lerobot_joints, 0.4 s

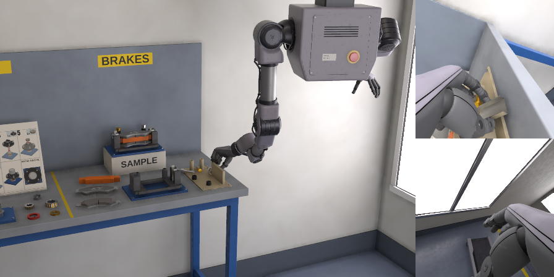R joints 53 5 40 -30 -111 117, 589 -424 1178, 3 -1 -100, -61 -79 -1, 96, tips 15 -12 123, 26 105 124, 5 106 125, -16 106 122, -40 102 103. L joints 0 -3 53 -76 -47 66, 409 352 875, -14 56 -82, -91 -40 -12, 8, tips 13 -31 124, 22 -65 125, 5 -44 66, -12 -41 58, -27 -38 54. Torso joints 714. Base. Camera -1898 726 1783, 94 -14 -31, -14 -99 1
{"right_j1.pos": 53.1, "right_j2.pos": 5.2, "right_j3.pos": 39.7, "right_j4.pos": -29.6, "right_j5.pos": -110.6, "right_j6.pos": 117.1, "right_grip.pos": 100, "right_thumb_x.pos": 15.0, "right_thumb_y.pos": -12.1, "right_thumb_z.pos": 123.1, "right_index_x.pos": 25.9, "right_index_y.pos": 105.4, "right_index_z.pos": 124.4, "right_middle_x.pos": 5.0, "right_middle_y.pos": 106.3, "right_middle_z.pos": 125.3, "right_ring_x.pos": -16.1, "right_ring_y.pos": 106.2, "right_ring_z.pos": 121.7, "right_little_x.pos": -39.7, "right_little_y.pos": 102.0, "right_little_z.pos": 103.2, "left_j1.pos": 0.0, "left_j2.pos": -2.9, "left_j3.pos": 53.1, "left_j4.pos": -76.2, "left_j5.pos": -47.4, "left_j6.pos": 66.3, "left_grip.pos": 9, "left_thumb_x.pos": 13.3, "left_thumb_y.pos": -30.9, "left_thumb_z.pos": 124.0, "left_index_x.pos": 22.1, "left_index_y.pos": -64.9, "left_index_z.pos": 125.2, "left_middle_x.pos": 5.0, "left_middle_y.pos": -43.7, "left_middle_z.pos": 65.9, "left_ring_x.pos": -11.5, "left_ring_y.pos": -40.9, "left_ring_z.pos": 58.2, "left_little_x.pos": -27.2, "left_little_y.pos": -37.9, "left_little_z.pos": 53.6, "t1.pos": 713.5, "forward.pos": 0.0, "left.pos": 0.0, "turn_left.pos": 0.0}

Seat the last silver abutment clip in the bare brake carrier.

{"right_j1.pos": 53.1, "right_j2.pos": 5.2, "right_j3.pos": 39.7, "right_j4.pos": -29.6, "right_j5.pos": -110.6, "right_j6.pos": 117.1, "right_grip.pos": 100, "right_thumb_x.pos": 15.0, "right_thumb_y.pos": -12.0, "right_thumb_z.pos": 123.1, "right_index_x.pos": 25.9, "right_index_y.pos": 105.4, "right_index_z.pos": 124.4, "right_middle_x.pos": 5.0, "right_middle_y.pos": 106.3, "right_middle_z.pos": 125.3, "right_ring_x.pos": -16.1, "right_ring_y.pos": 106.2, "right_ring_z.pos": 121.8, "right_little_x.pos": -39.7, "right_little_y.pos": 102.0, "right_little_z.pos": 103.2, "left_j1.pos": 0.1, "left_j2.pos": -3.0, "left_j3.pos": 53.2, "left_j4.pos": -76.2, "left_j5.pos": -47.6, "left_j6.pos": 66.1, "left_grip.pos": 0, "left_thumb_x.pos": 17.2, "left_thumb_y.pos": -50.6, "left_thumb_z.pos": 117.9, "left_index_x.pos": 20.1, "left_index_y.pos": -45.2, "left_index_z.pos": 118.1, "left_middle_x.pos": 5.0, "left_middle_y.pos": -44.7, "left_middle_z.pos": 63.6, "left_ring_x.pos": -11.5, "left_ring_y.pos": -41.6, "left_ring_z.pos": 56.7, "left_little_x.pos": -27.3, "left_little_y.pos": -39.1, "left_little_z.pos": 51.4, "t1.pos": 713.5, "forward.pos": 0.0, "left.pos": 0.1, "turn_left.pos": 0.0}
